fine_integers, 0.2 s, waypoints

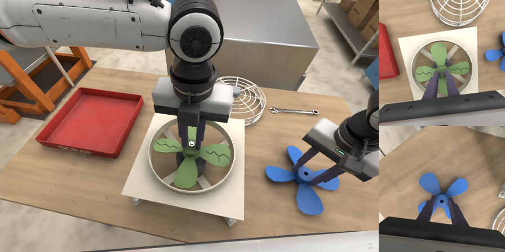R 301 -332 36, 0 0 -100, 81 58 0, 42. L 360 -25 136, 0 0 -100, -25 -97 0, 21. Base. Head -4 53. Camera 144 -5 490, 60 -4 -80, -7 -100 0
30119,-33165,3571,14370,27936,-39,4181,36011,-2508,13590,-31138,3938,-4,2110,0,0,0,-672,9270

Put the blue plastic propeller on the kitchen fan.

30168,-33114,3680,14508,27897,94,2346,36046,-2490,13623,-27023,15978,-19,710,-4,0,1,-527,9233
